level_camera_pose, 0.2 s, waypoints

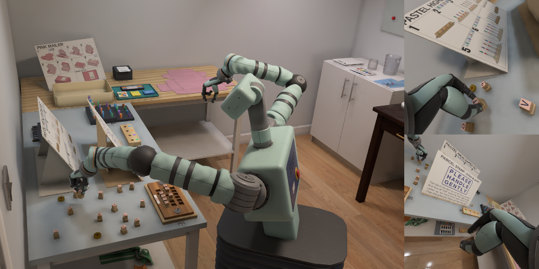R 67 667 1705, 0 100 0, -95 0 30, 10, tips 13 23 104, 13 55 105, 5 36 62. L -417 909 1310, 0 100 0, 94 0 -34, 4, tips 13 -27 104, 13 -50 105, 5 -37 57. Base. Camera 970, 2 44 90, 100 -5 0
R517667676500600500405500530010t500500500i500500500m500500500 L396727577500600500594500466004t500500500i500500500m500500500 B500500500

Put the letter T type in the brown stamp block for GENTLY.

R517667676500600500405500530011 L405720578499600497591500458000t500496499i500504499
